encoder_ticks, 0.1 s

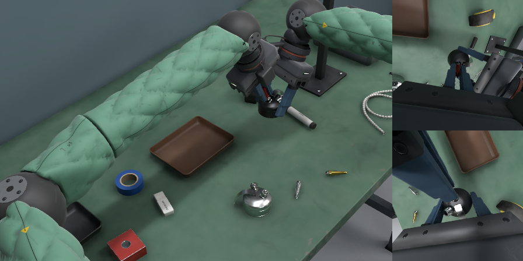R joints 96 21 -101 61 -55 79 100, 969 -34 99, -19 40 -90, 90 44 0, 59. L joints 88 25 -80 81 85 -73 -91, 953 -13 148, 25 -33 -91, 49 -76 42, 11. Torso joints 589. Camera 41 231 863, 75 -7 -66, -14 -99 -6
3142,2288,897,2746,1418,2946,3183,59,3050,2337,1133,2970,3019,1213,1007,11,589

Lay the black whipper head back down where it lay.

3140,2288,897,2747,1417,2945,3182,53,3041,2335,1142,2971,3007,1208,1301,0,593
